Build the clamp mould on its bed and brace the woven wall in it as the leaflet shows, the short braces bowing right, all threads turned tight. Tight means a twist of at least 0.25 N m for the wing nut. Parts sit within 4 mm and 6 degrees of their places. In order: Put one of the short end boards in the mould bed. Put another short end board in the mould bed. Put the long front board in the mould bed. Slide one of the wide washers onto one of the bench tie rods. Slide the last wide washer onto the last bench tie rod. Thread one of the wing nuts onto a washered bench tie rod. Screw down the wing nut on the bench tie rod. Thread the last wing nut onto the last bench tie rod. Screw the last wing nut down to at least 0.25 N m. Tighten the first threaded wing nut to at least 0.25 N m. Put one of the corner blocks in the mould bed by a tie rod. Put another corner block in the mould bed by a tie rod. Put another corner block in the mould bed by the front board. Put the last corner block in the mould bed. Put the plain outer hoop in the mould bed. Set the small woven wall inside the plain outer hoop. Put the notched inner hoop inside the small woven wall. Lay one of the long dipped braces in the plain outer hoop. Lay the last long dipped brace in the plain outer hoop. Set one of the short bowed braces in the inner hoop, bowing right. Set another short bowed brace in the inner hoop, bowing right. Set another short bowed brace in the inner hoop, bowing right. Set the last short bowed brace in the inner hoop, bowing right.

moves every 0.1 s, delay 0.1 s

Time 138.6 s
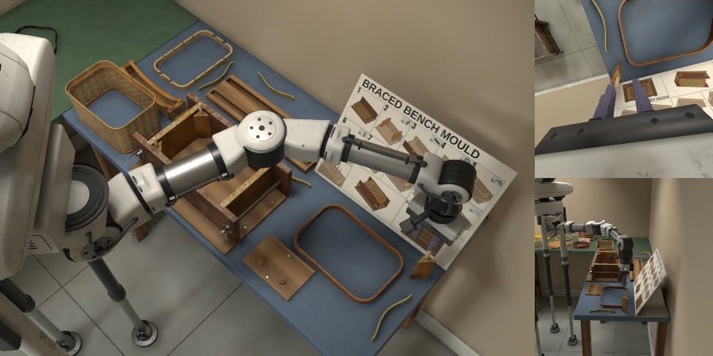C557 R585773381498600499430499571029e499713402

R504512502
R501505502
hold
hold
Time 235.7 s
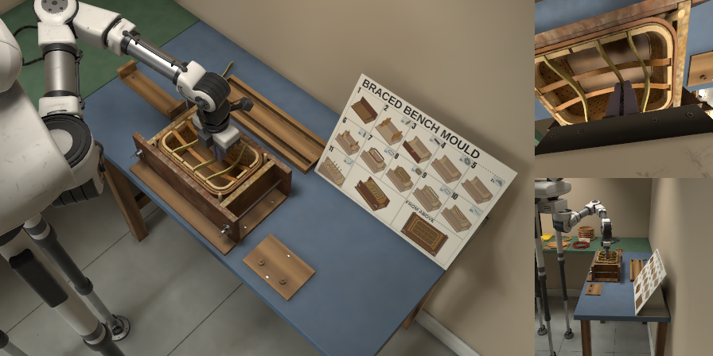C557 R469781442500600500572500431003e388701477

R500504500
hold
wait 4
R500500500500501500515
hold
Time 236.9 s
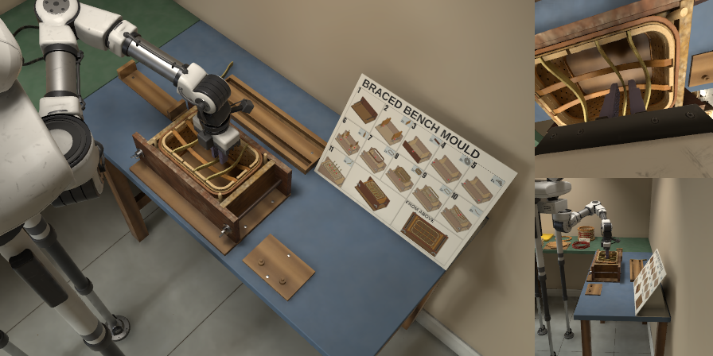C557 R469782442500600500572500430018e389701477

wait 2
R500490501
R500481506500499500497
R499479521e485490495
R497484537e478496495
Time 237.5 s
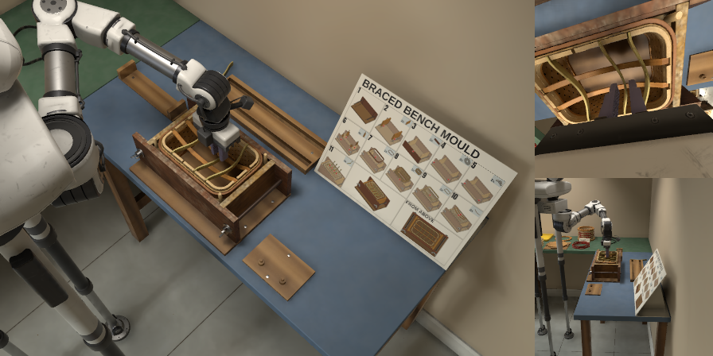C557 R469778443500600500572500431018e387700477

R496491551499499499500e475504495
R496496559498499498500e477507495
R495499563498499498500e482510497
R495500564499499498500e488512499
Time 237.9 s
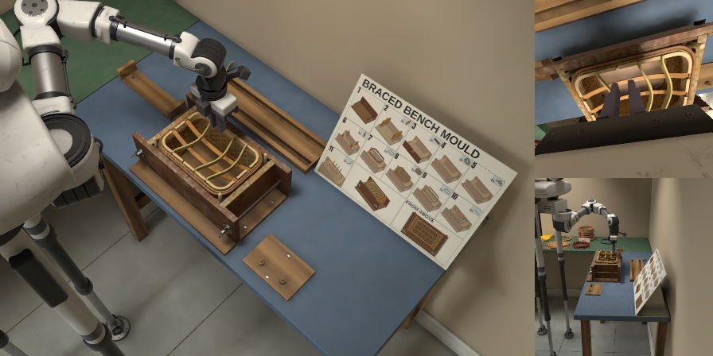C557 R467773463501600498573498432015e378700475

R496500564499498498500e492510500
R496500563499498497500e497510501
R496500563498498497500e502512503
R495500563e507513505
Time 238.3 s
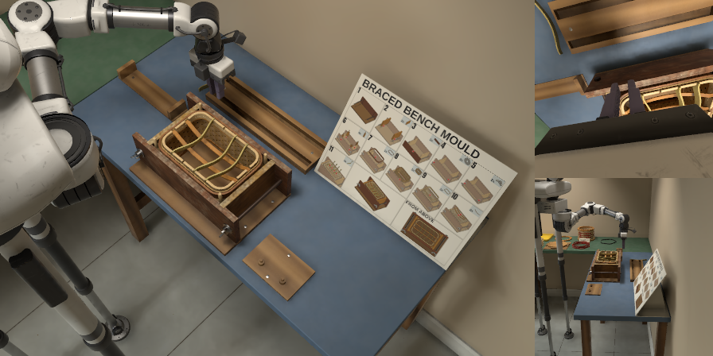C557 R465773489505600495574493433015e374705474

R496500563499499498500e512512506
R497502563499498497500e517511507
R497511560499498497500e520517508
R497523554499499498500e523521508
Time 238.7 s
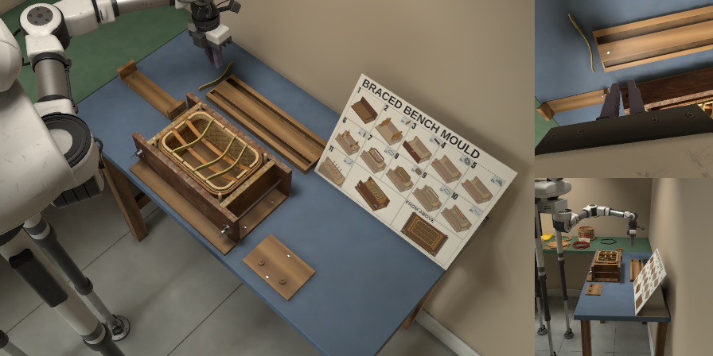C557 R463773516509599492575488435015e379710477

R498541541499499498500e521526507
R500552528
R501554516500499499500
R501549507500499499500
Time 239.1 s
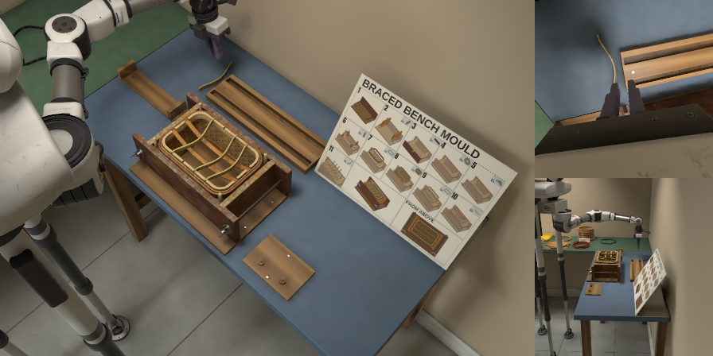C557 R461788534512599490576484437015e388721480

R501539502e505520500
R500527500e502511499
R501513500
R500505500
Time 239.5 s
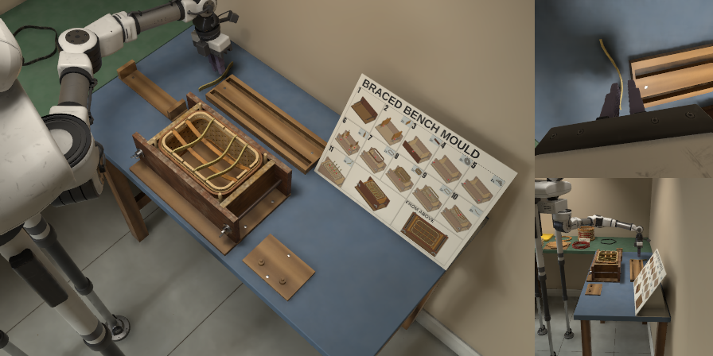C557 R461805536513599489576484437015e391730480

hold
R500500500
hold
R500503500503501503500
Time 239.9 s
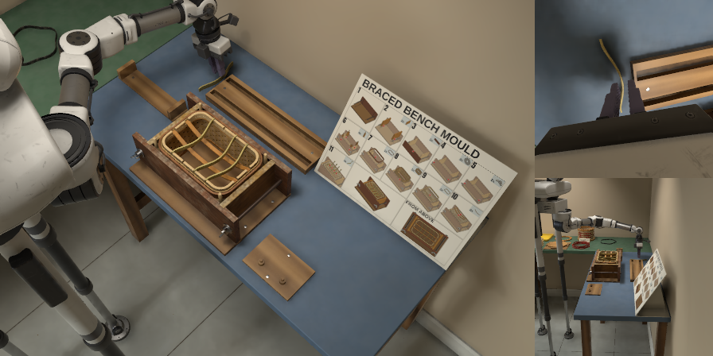C557 R461806536513599490576484437015e391731480

R500507500506502507500
R501511500508502509500
R501514500507502508500
R500514501504501505500
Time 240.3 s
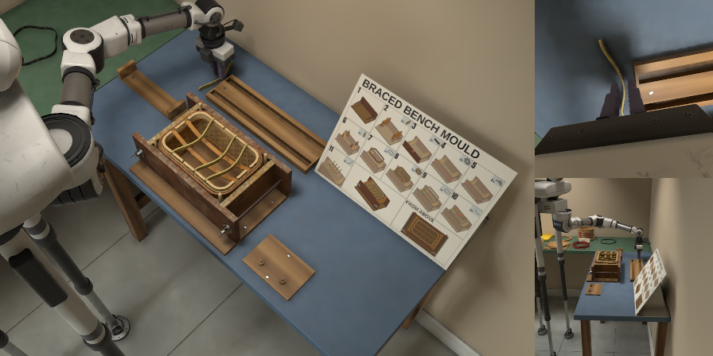C557 R461809536503600498576496435015e392730480

R499513500
R500508500
hold
hold
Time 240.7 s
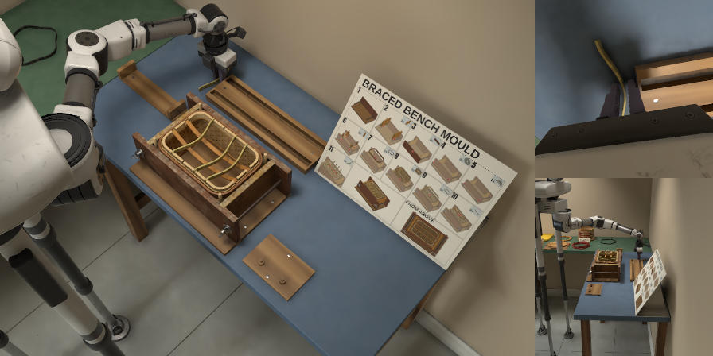C557 R461814536500600500575500434015e394732480

R500499500500500500485
hold
hold
hold
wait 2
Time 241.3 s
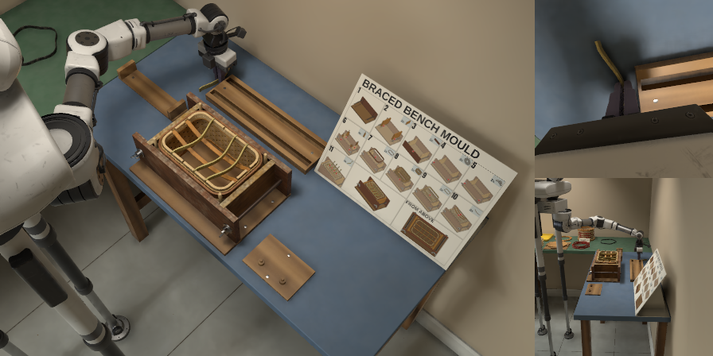C557 R461814536500600500575500434003e394732481

hold
hold
R500489500
R500477500e497484501
R500464500e494477500
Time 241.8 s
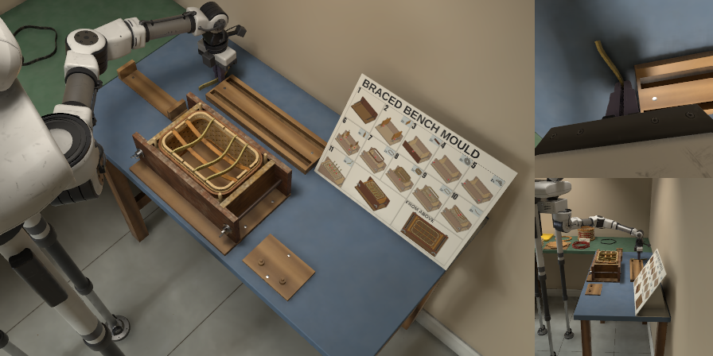C557 R461811536500600500575500434003e394731481

R500455498e493475500
R500446495e492472499
R500441491e490468497
R500442481500501500500e486467495
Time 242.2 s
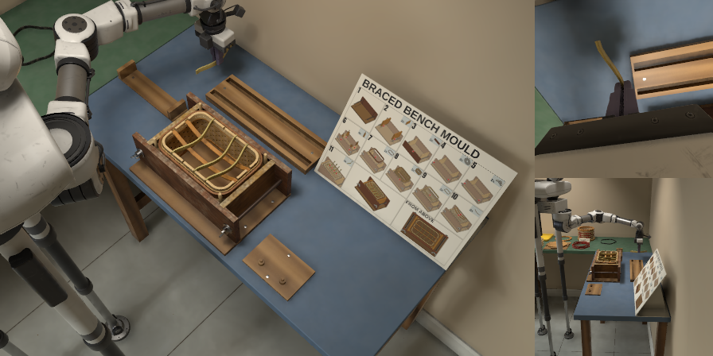C557 R461791535500600500575500434003e391720480

R500447470e482468493
R499463456e479474492
R499480445e476481491
R500493438499501500500e477487491
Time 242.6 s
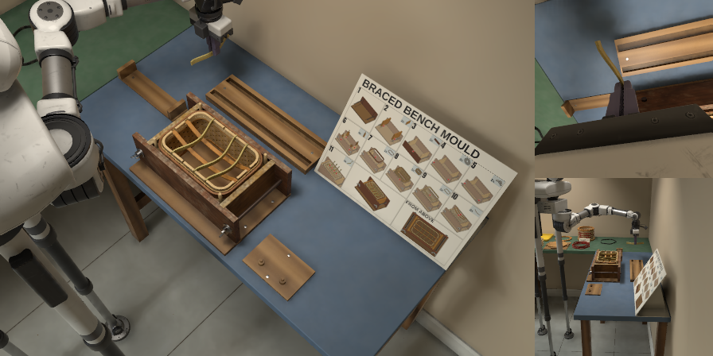C557 R461772520500600501575501434003e384707478

R500498436e481490492
R500501435e485492493
R500501436e489493494
R500501436e493493495
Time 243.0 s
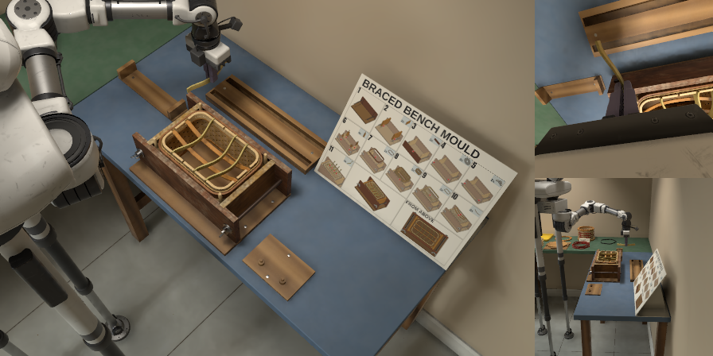C557 R461770494500600501574501433003e375702474

R500501435e496492496
R501501435499501500500e500492498
R501502436e505493500
R500507442e508497502
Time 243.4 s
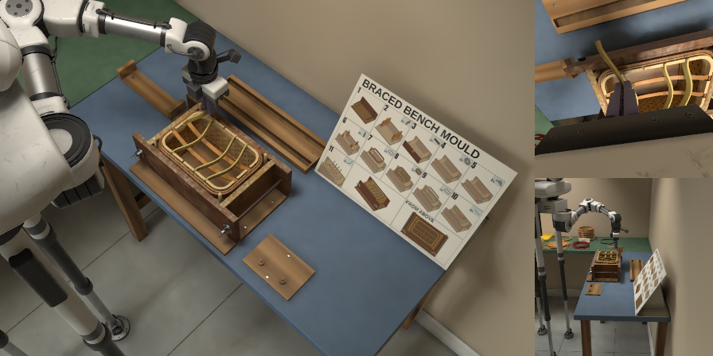C557 R462770467500600501574501432003e373698472

R500512451e510500504
R501516468e511504505
R501518485e507507505
R501513496e503506503
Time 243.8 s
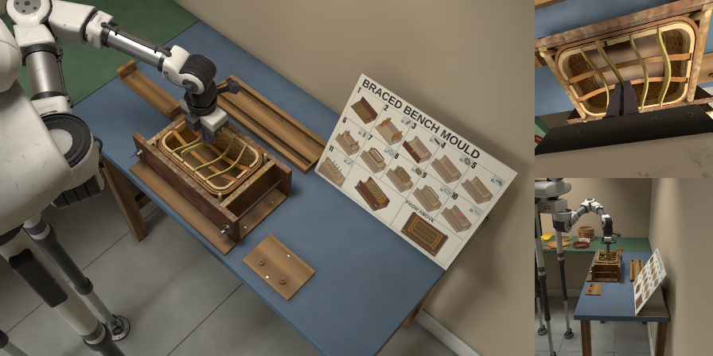C557 R462776450500600501574501432003e377697473

hold
R500500500
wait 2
R500501501
R500503501
